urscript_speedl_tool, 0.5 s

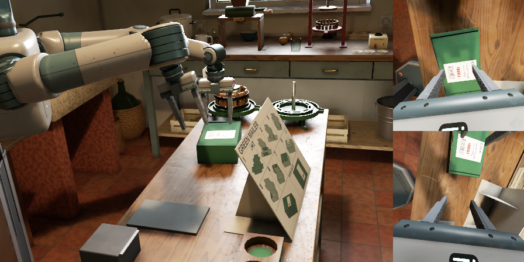R -47 545 1371, 30 95 -5, 94 -31 -15, 70. L 41 622 1564, 1 100 -4, 99 -2 -16, 82. Base. Camera 747, -3 39 92, 100 7 0

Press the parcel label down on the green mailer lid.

speedl(in_tool([0.002, -0.001, -0.001, 0.00, 0.00, 0.00]), a=5) # right
rq_move(116) # right
speedl(in_tool([0.224, -0.053, -0.105, 0.03, -0.20, -0.01]), a=5) # left
rq_move(92) # left
set_base([0.000, 0.000, 0.000])
